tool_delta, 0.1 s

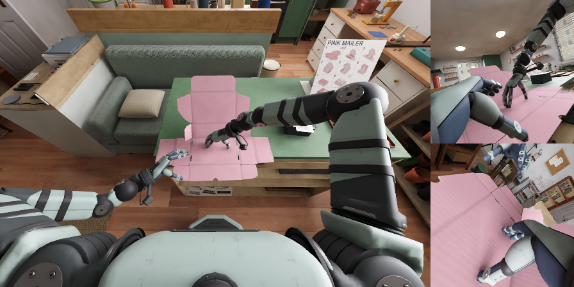R 12 579 357, -3 100 2, -100 -3 6, 81, tips 13 -8 103, 18 88 104, 3 90 106, -11 90 102. L -123 514 229, 81 56 19, -22 58 -79, 81, tips 13 11 103, 17 -89 104, 3 -89 106, -10 -90 102. Base. Head 0 57. Camera 1442, 0 84 54, 100 0 0

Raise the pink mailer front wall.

R501497514505501501500t501502501i500501500m497496502 L516515508510489526500t500500500i500500500m500500500r499500500 B500500500
